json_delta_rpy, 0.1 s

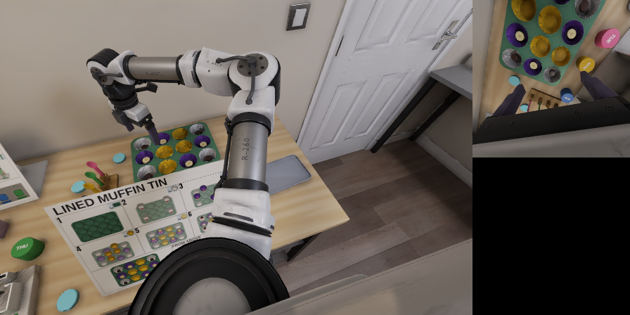R 770 143 202, 0 0 -100, -73 -68 0, 110. Base. Head -16 52. Camera 242 -21 669, 59 -17 -79, -28 -96 0

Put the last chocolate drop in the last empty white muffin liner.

{"done": true}
